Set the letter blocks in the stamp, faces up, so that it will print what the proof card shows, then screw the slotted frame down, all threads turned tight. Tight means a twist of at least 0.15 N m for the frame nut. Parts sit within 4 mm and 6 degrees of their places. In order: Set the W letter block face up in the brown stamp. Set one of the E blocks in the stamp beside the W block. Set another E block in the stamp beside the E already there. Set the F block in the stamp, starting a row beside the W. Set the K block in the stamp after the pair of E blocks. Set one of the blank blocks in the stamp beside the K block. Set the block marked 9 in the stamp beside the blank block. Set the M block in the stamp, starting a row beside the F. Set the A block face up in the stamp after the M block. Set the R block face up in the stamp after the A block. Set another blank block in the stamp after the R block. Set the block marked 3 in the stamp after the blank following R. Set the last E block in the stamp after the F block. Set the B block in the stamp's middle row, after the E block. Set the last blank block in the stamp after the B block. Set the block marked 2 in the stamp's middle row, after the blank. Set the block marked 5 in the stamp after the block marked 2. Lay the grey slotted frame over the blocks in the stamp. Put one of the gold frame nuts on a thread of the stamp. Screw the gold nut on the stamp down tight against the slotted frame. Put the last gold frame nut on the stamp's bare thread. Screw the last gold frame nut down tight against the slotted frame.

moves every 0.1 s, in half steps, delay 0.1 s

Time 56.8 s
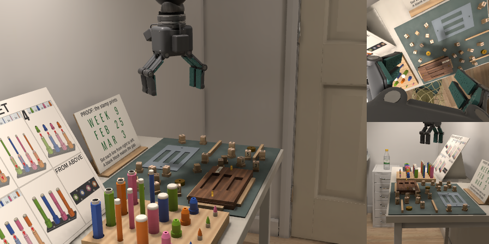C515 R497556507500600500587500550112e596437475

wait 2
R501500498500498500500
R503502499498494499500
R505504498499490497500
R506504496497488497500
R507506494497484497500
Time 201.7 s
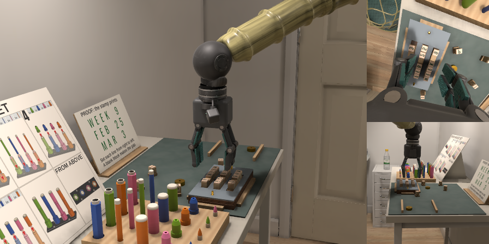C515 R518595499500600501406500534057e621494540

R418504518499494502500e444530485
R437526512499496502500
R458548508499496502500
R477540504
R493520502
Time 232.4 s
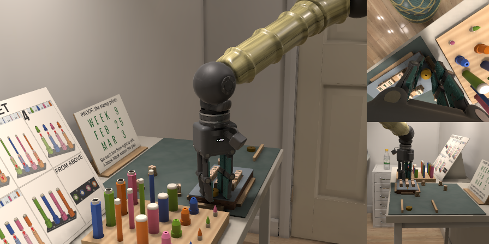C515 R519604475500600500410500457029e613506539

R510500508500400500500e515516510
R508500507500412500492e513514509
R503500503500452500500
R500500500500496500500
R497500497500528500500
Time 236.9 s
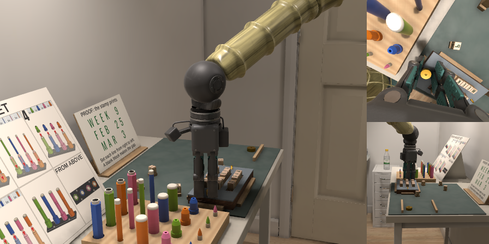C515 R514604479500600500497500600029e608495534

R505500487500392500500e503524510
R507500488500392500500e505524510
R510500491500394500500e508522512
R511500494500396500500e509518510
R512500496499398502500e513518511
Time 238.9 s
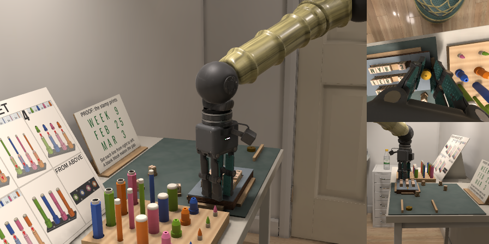C515 R520604476500600500422500437023e614508540

R488500498501604498500e484482487
R487500501501602498500e484482487
R488502504501604498500e485480488
R489502506500604500500e489482489
R491502507501598498500e491482490
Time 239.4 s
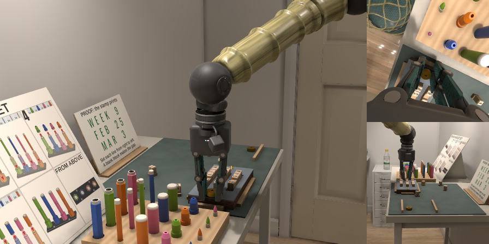C515 R516604475500600500404500529022e610503537

R493502506501562498500e492490493
R499502504500524500500
R499500502500504500500
hold
R499500502500504500500
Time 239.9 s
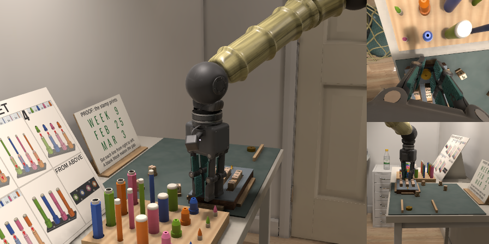C515 R515604476500600500428500570022e609500536

R499500504500526500500
R497500507500554500500e496490494
R496502509501580498500e498486495
R498502512501592498500e497482492
R498502510500564500500
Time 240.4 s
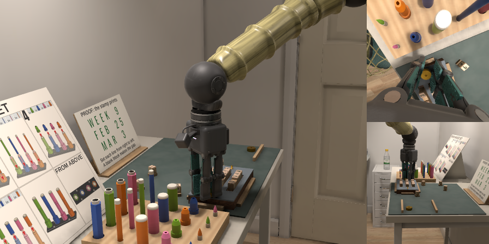C515 R514604477500600500459500591022e608498535

R500500504500524500500
hold
hold
R500500504501530498500
R501500509501558498500e498486495
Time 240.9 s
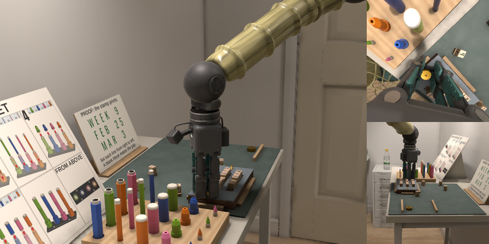C515 R514604478500600500485500599022e608496534

R503500510501570498500e501486496
R503500510500568500500e499480491
R502500505502546501500e498484493
R501500503
R501500503501506498500
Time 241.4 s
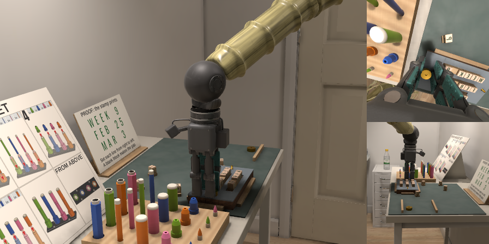C515 R514604480499600500535500594024e608492533

hold
hold
R502500501500502500510
R502500501500502500505
hold
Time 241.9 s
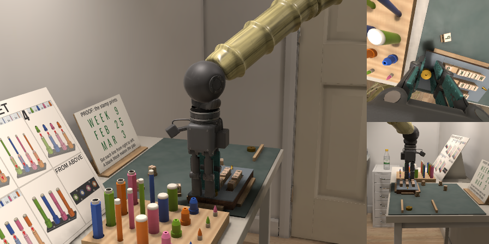C515 R514604480500600500537500593024e608492533

R500500500
hold
hold
R500476500
R499456502500502500511
R504454517500514500500
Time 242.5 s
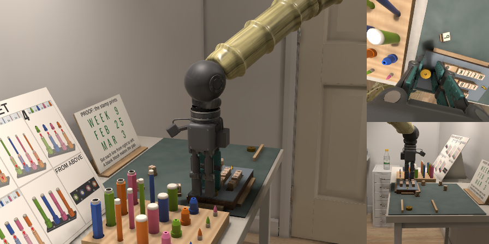C515 R514602480500600500538500593029e609491533

R510470534500528500500e531482508
R519484563500548500500e542486514
R526496583500568500500e550484515
R533500597500582500500e556482515
R539500605501590498500e559480514
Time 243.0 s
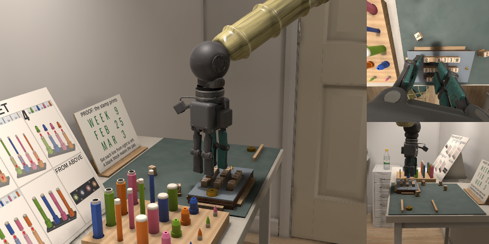C515 R518595493500600500568500573040e618485535

R543498606501592498500e558478512
R543500600500592500500e555480508
R544500598500594500500e550478504
R543500594501594498500e544478502
R542498591501592498500e539480500
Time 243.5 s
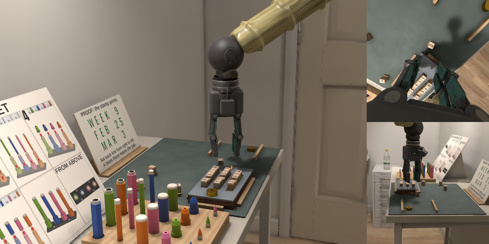C515 R529595521500600499600500495040e634480538

R541498589503592499500e535480498
R540500584503594499500e529480496
R539500582501594498500e521480495
R534500579500592500500e516482493
R531500576502590501500e509482493
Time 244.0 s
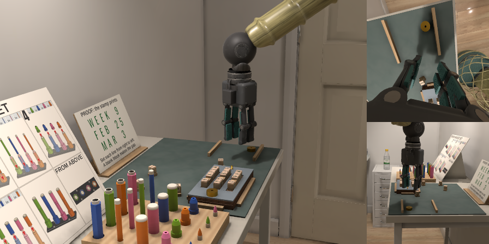C515 R541595545500600500559500419040e643475538

R527500568501584498500e485466477
R521504562501576498500e450444457
R512524546503556499500e430454454
R507544531503538499500e429478466
R505538515500520500500e448494478
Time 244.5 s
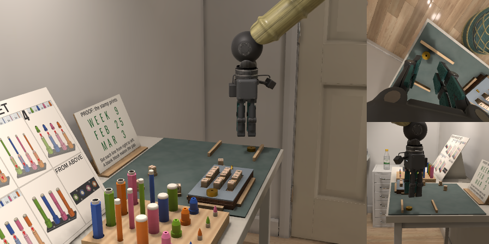C515 R547597563500600500489500401040e636465530

R502518505e472494485
R501504498e481492488
Re483490489
hold
R500502500e485494488
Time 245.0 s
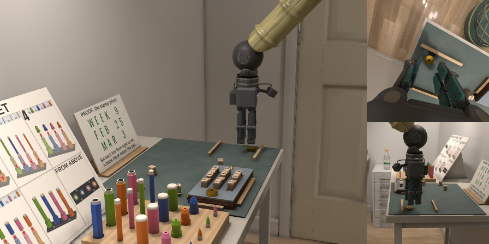C515 R548602565500600500480499402040e627464526

Re487494489
hold
hold
hold
R500514500500500500494e482502495
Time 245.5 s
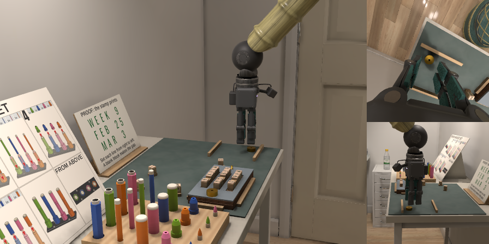C515 R548603565500600500481500402040e625463525

R498524499e466504489
R496526499e466504489
R498520499e475504493
R500514500e479502492
R500508500500500500487e484500492
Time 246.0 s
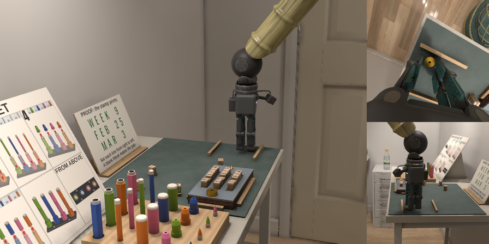C515 R548608565500600499481499402034e619464523

Re491500495
R500500500
hold
hold
R500498500
R500494500e490490487
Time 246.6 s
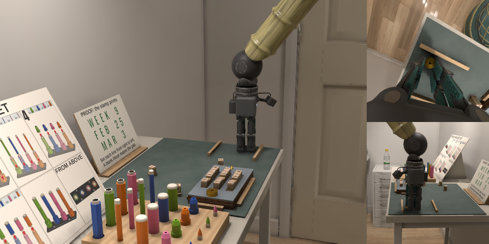C515 R548609565500600499481499402023e617464522

R500476500e484476475
R499456497503496499500e487466467
R499444497503486499500e501462470
R499444497500470500500e517470483
R495464496498448499500e531490508
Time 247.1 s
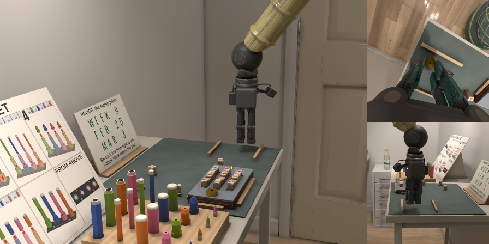C515 R547601565500600501485501401023e615457515

R493488495498428499500
R489500496500414500500
R483500494500406500500e539526539
R480498490499402502500
R479500488497402501500
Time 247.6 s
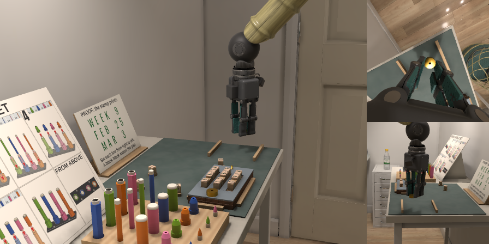C515 R545596564500600500552500415023e624459521

R474500484500402500500e526534533
R471500480500402500500e522536532
R472500478500402500500e519536529
R471500474499402502500e514534525
R471500470499402502500e510532523
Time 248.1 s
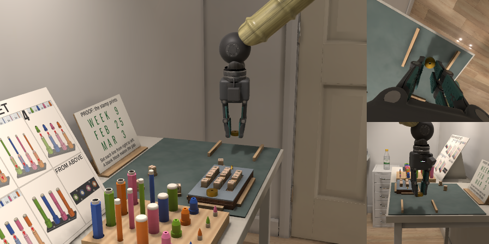C515 R538596559501600500600500491023e631468530

R472498466500402500500e507532522
R474500462500402500500e505532519
R477500459499404502500e504530517
R479500455500402500500e505526515
R481500454500402500500e503526514
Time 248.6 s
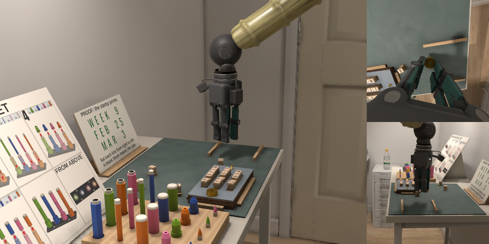C515 R531596550500600500566500575023e633477536

R485500451500402500500e503526514
R488500453499402502500e506524513
R495498453497402501500e508522512
R497500452498402499500e508522512
R501500453500402500500e508522512
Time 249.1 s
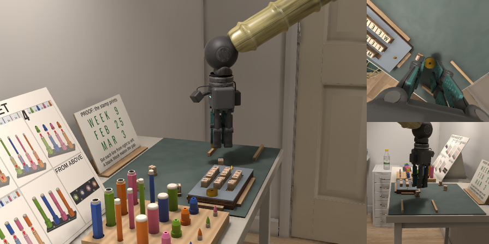C515 R527596537500600500479500598023e634483539

R504500456500402500500e510522513
R508500458500402500500e512524513
R509498461499402502500e515522512
R510500463499402502500e515518510
R512500470500408500500e511522511
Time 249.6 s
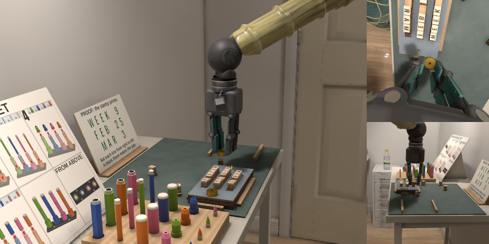C515 R529596525500600500409500541023e637489543

R507498481500442500500
hold
R500500500498498499500
hold
hold
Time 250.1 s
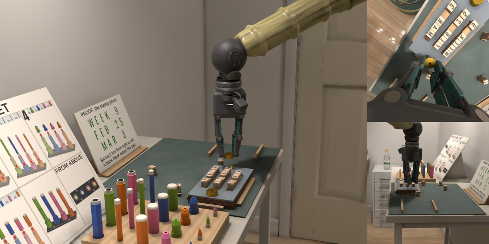C515 R530596521500600500400500498023e639492544

R506500490500458500500
R511500478500416500500e510516508
R511500478500402500500e513520509
R510500485500404500500e512522509
R507498488500412500500e512520509
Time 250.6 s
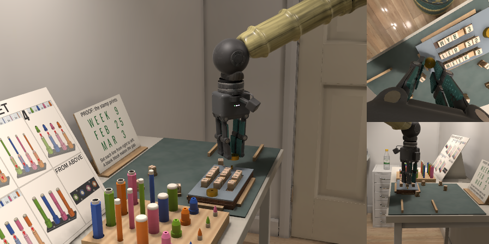C515 R532597518500600500413500450023e640495545

R506500490500420500500e508518507
R503508493500440500500e504516506
R500514496500460500500e500514504
R499512497500480500500
R500508500
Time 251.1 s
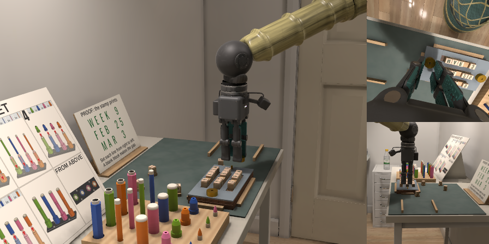C515 R533598515500600500461500408023e642499547

R500504500
R500502500500500500500
hold
hold
hold
R485500505
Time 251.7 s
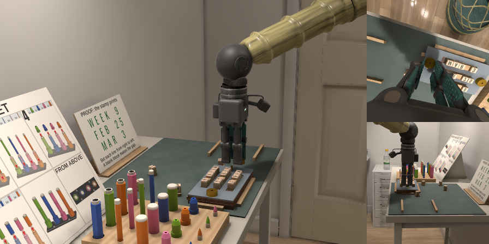C515 R533599516500600500464500407023e641500547

R473502509
R476506508
R485506505
R493504502
R497504501
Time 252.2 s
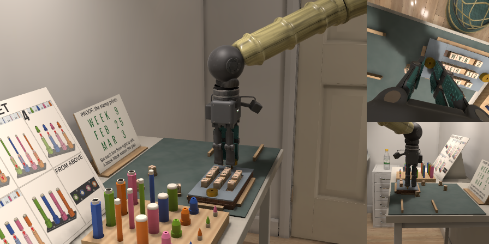C515 R529600517500600500464500407023e637501547

R500506500
R500506500
R500504500
R500504500
hold
